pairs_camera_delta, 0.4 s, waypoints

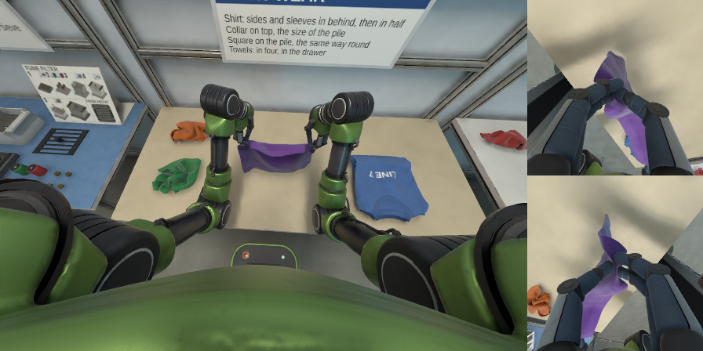R 182 -123 661, -1 45 89, 45 80 -40, 1, tips 0 -10 145, 12 7 146, -12 8 146. L -70 -136 668, 0 46 89, 55 -74 38, 0, tips 0 5 144, 12 3 143, -12 -6 146. Base. Head 3 63. Camera 1645, 0 -45 -89

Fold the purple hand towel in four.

R: position x=+0 y=+0 z=+0 grip=-1 thumb thumb_x=+0 thumb_y=+33 thumb_z=-22 index index_x=+0 index_y=-26 index_z=-15 middle middle_x=+0 middle_y=-25 middle_z=-13 | L: position x=+0 y=+0 z=+0 thumb thumb_x=+0 thumb_y=-31 thumb_z=-22 index index_x=+0 index_y=+19 index_z=-12 middle middle_x=+0 middle_y=+27 middle_z=-15 | base forward=+0 left=+0 turn_left=+0.0
